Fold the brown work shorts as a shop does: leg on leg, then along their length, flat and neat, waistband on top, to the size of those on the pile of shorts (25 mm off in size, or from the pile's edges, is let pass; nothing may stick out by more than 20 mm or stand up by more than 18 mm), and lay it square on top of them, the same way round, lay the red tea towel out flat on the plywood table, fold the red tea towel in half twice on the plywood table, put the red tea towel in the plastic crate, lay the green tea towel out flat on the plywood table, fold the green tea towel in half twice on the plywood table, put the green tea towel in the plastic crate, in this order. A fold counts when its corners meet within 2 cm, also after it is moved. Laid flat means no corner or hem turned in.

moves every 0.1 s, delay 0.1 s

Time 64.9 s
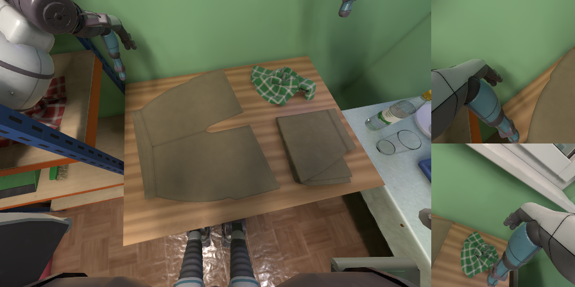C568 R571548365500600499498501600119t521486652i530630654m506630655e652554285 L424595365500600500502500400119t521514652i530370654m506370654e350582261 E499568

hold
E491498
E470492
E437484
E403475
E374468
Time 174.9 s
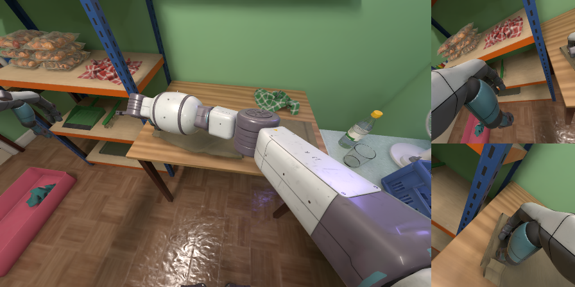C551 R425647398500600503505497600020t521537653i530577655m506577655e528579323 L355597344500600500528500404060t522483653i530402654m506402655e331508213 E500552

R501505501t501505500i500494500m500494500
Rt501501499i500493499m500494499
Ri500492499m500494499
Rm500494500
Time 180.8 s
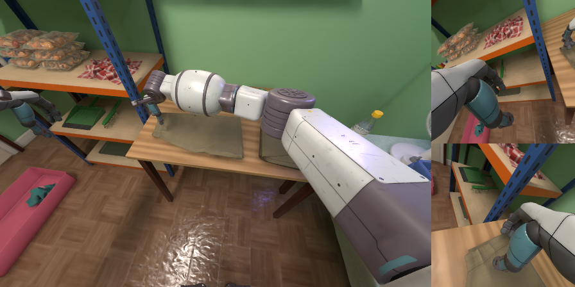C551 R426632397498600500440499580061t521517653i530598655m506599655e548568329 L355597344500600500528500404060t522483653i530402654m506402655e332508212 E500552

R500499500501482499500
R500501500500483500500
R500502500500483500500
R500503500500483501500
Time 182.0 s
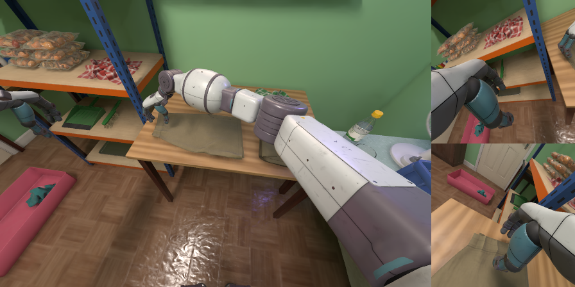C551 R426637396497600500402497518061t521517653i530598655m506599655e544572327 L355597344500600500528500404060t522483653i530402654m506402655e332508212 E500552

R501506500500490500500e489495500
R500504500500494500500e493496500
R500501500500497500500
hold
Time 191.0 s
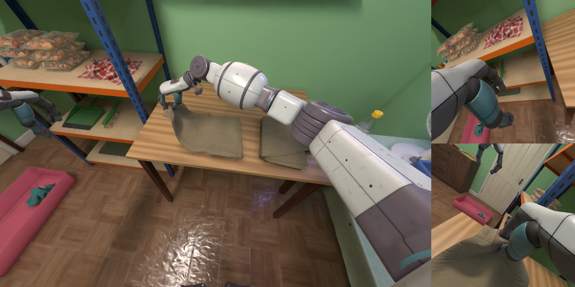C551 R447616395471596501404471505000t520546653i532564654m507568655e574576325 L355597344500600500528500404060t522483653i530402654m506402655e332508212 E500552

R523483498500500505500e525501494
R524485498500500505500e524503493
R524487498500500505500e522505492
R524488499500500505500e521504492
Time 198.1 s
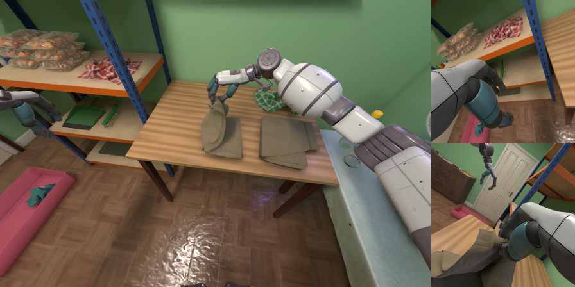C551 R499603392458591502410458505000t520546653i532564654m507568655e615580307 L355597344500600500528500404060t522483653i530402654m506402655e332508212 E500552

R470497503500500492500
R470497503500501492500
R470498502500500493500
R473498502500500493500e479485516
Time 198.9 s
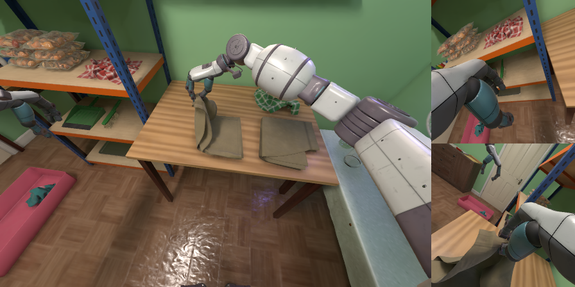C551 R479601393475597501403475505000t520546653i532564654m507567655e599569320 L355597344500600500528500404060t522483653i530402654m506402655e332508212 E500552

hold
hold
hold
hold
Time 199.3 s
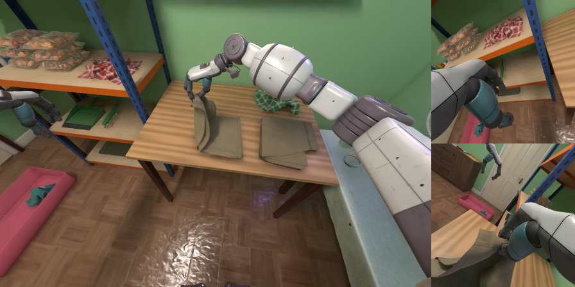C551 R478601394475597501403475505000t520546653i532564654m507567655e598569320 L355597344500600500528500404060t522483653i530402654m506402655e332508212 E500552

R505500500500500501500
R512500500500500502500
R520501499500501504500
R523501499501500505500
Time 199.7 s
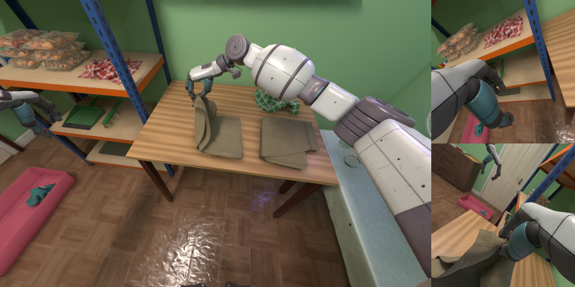C551 R481601394474597501404474505000t520546653i532564654m507567655e600570319 L355597344500600500528500404060t522483653i530402654m506402655e332508212 E500552

R525502499501500505500
R524502499500500505500
R523504499500500505500
R521504499500500505500e516509487
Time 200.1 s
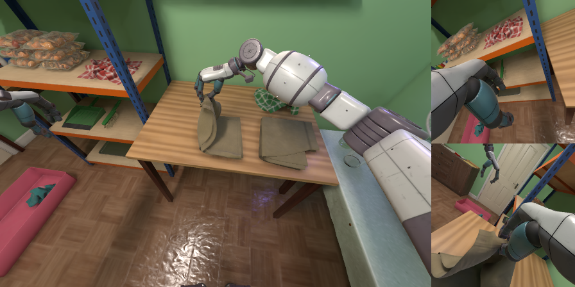C551 R490602393467594502406467505000t520546653i532564654m507568655e608574314 L355597344500600500528500404060t522483653i530402654m506402655e332508212 E500552

R521506499500500505500e515508488
R521507499500500505500e513509488
R520510499500500505500e511512487
R519511500500500505500e510512487
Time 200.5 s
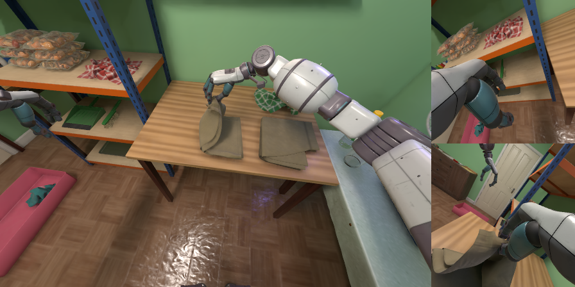C551 R498604393460592502408460505000t520546653i532564654m507568655e614578309 L355597344500600500528500404060t522483653i530402654m506402655e332508212 E500552

R518515499500500505500
R518517499500500504500
R518518499500500504500
R518518499500500505500
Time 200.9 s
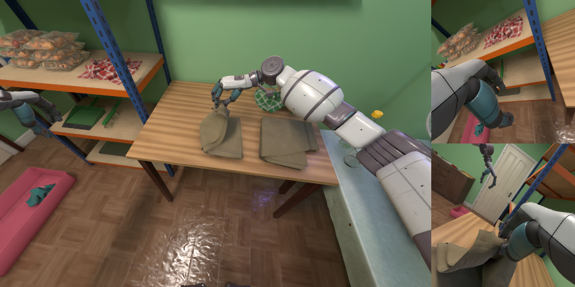C551 R506610393454589503411454505000t520546653i532564654m507568655e618584303 L355597344500600500528500404060t522483653i530402654m506402655e332508212 E500552

R518519499500500505500
R517519499501500505500
R517519499501500504500
R518518499500500504500e505510489
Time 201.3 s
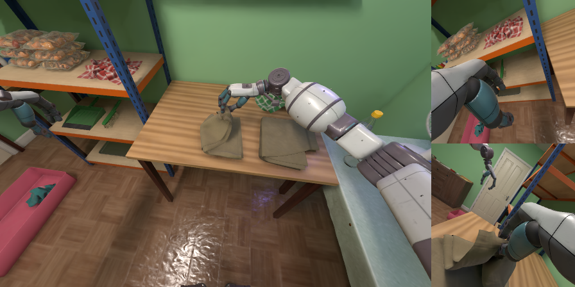C551 R512617392448586503415448505000t520546653i532564654m507568655e620590298 L355597344500600500528500404060t522483653i530402654m506402655e332508212 E500552

R518516499500500504500e505508491
R518515499500500504500
R518515498500500504500
R518515498500500503500
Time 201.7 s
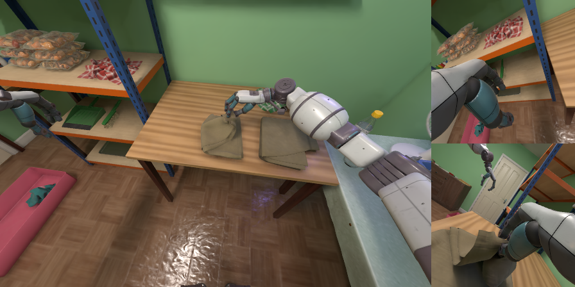C551 R520624392443582504418443505000t520546653i532564654m507568655e622594294 L355597344500600500528500404060t522483653i530402654m506402655e332508212 E500552

R518515499500500503500
R519515499500500503500
R519515498500499503500
R519515499500500503500
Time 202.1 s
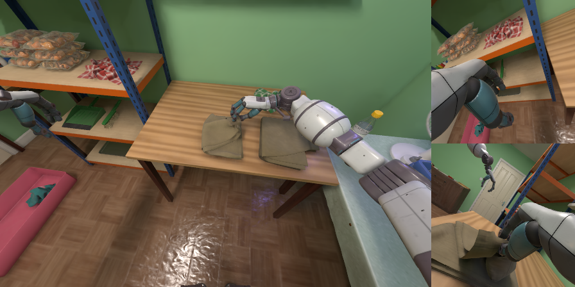C551 R527630391440580504421439505000t520546653i532564654m507568655e622599290 L355597344500600500528500404060t522483653i530402654m506402655e332508212 E500552

R518515498500500503500e502505494
R518515499500500503500e502504494
R517513498500500503500e501504495
R516513499500500503500e500505496
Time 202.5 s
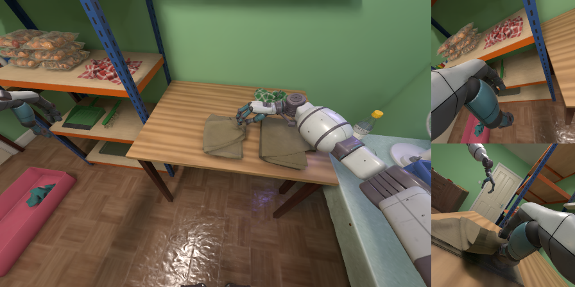C551 R534635391436577504423436504000t520546653i532565654m507568655e623601287 L355597344500600500528500404060t522483653i530402654m506402655e332508212 E500552

R512509499
R509508499500500501500
hold
R502502500
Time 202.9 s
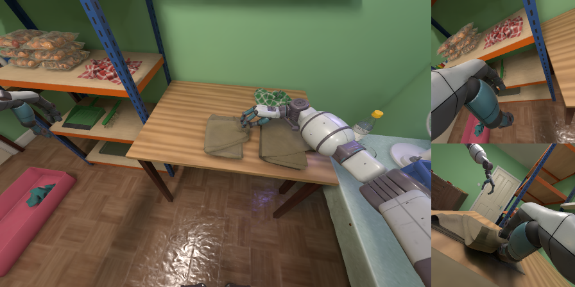C551 R539639390434575504425433504000t520546653i532565654m507568655e623603285 L355597344500600500528500404060t522483653i530402654m506402655e332508212 E500552

hold
hold
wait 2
R503501501t506533486i496480491m500487494
R505502501500499498500t504521492i497491495m499495496
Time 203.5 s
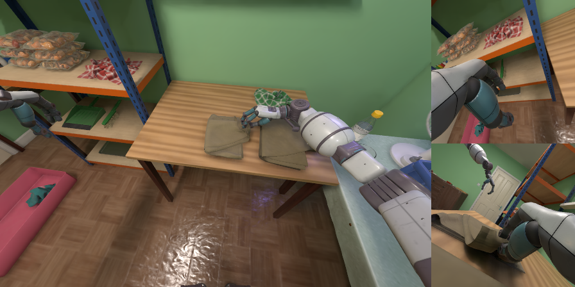C551 R540640390434575504425433504000t520546653i533565654m507568655e623603285 L355597344500600500528500404060t522483653i530402654m506402655e332508212 E500552

R505501501499499496500t502501498i497506499m499506498
R503500501499500494500t501490501i498515501m500512500
R503499500499500492500t502487501i498515501m501512500
R504498500500500490500t501488501i499513501m501509501
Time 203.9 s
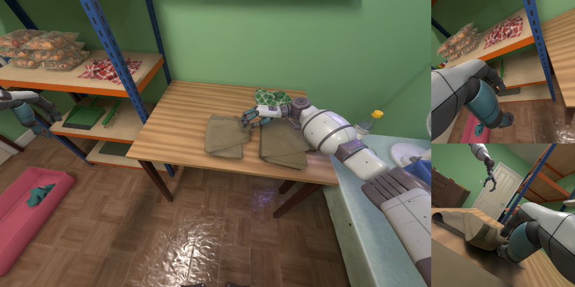C551 R542640390438579503422438505014t521541653i531575654m506577654e624601286 L355597344500600500528500404060t522483653i530402654m506402655e332508212 E500552

R505498500500500490500t501495500i499505500m500506500
R507499499499500490500t500499500i500499500m500501500
R509500499499500490500t500501500m500498500
R511500500499500490500t500507499i500497499m500499500
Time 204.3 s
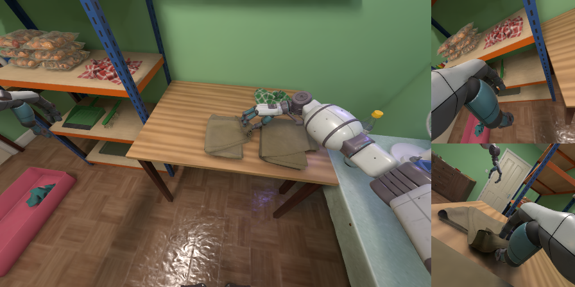C551 R545640390450586502414450505029t522534653i529582655m506583654e627596287 L355597344500600500528500404060t522483653i530402654m506402655e332508212 E500552

R511501499500500490500t501514497i500494498m500497499
R512499500500500490500t501520495i500490497m500495498e509484503
R512500499499500490500t501514496i500492498e509483503
R513498500499500490500t500505498i500496499
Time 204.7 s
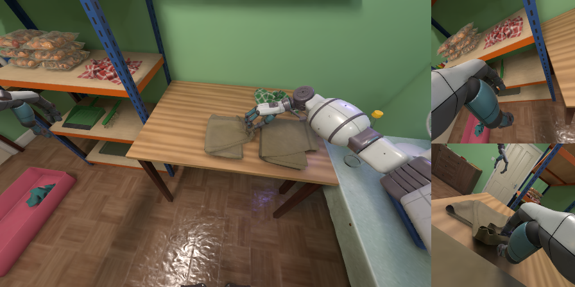C551 R550641390462593502408462505007t522549650i530575653m506579653e631591288 L355597344500600500528500404060t522483653i530402654m506402655e332508212 E500552

R514499499500500491500t500498501i500499500m500499500
R514498499500500492500t500495502i500501501m500501501
R513498499499500493500t499495502i500502501
R513496500499500493500t499496502
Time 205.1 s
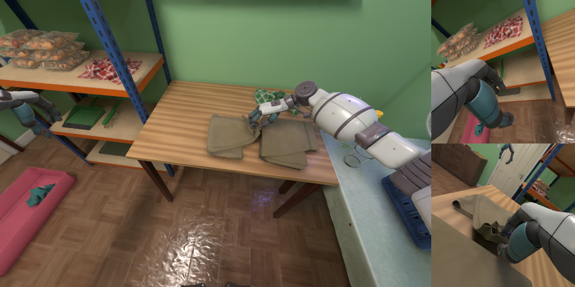C551 R556641390474597501404474505010t522547651i530576653m506579653e634586288 L355597344500600500528500404060t522483653i530402654m506402655e332508212 E500552

R513493500500500493500t500497501
R512490499500500494500t500498501i500501501m500500501
R510485499500500496500t500492501i500504501m500502501
R509481499499500497500
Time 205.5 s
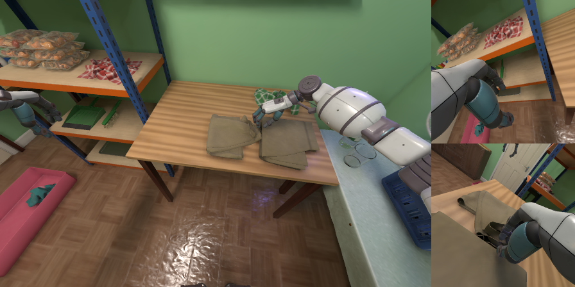C551 R561637389482598501402482505016t522542653i530578654m506579654e636582289 L355597344500600500528500404060t522483653i530402654m506402655e332508212 E500552

R508476499499500497500
R507473500e507484501
R506470500500500499500t500499500
R505471500
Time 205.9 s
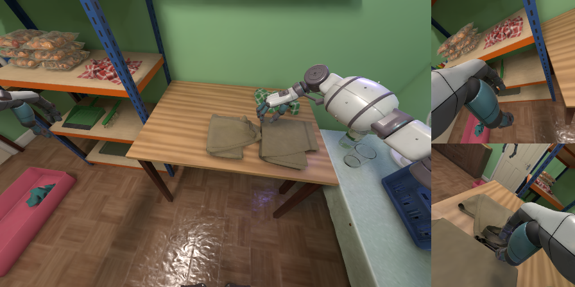C551 R564628389486599500401486506025t521536653i530581655m506581655e638577289 L355597344500600500528500404060t522483653i530402654m506402655e332508212 E500552

R503472500
R502475500
R500480500
R500485500
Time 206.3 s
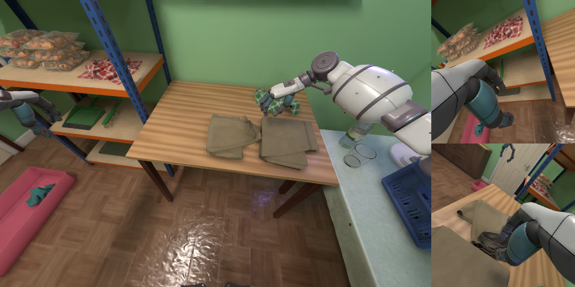C551 R566617389486599501401486506025t521535653i530581655m506581655e640572289 L355597344500600500528500404060t522483653i530402654m506402655e332508212 E500552

R500493500
hold
hold
R497502503500499500500t500498500i500502500m500501500 L509502503500501500500t500501500i500498500m500498500
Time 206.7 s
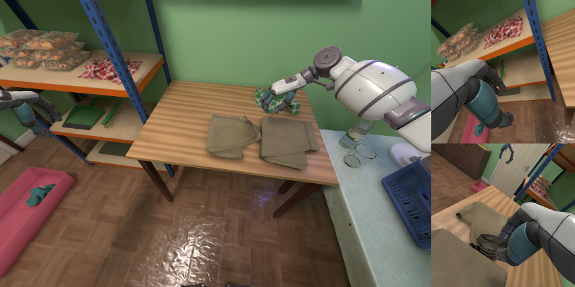C551 R566614389486599500401486506025t521535653i530581655m506581655e640571289 L355597344500600500528500404060t522483653i530402654m506402655e332508212 E500552

R493504506500498501500t500495500i500505500m500505500 L519504505500502500500t500502500
R490507510500498503500t500492500i500508500m500508500 L530507509500504500500i500498500m500498500
R489509513500498504500t500490500i500510500m500510500e488504511 L535508510500505500500
R488509514500497504500t500492500m500508500 L540509511500505500500
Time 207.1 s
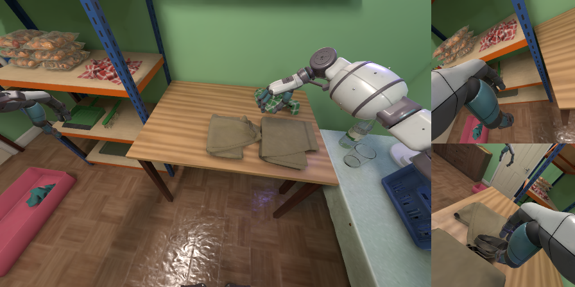C551 R563616392483599500402483504038t521529653i530587655m506587655e638572292 L363598347500600500524500403064t521484653i530400654m506400655e330514215 E500552

R488508513501497504500 L540508511500505500500
R488508512501497504500 L541509510500505500500
R490509511500498504500 L541508509500505500500
R491508509500498504500 L541508509500505500500
